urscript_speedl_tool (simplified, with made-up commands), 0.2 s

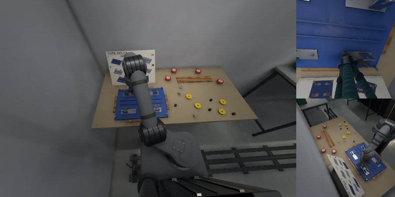R -123 694 532, -1 100 0, -63 -1 -78, 17. Base. Camera 733, 0 83 56, 100 0 0

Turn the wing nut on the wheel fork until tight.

speedl(in_tool([-0.001, 0.000, 0.002, 0.01, 0.00, 0.88]), a=5)
rq_move(174)
set_base([0.000, 0.000, 0.00])
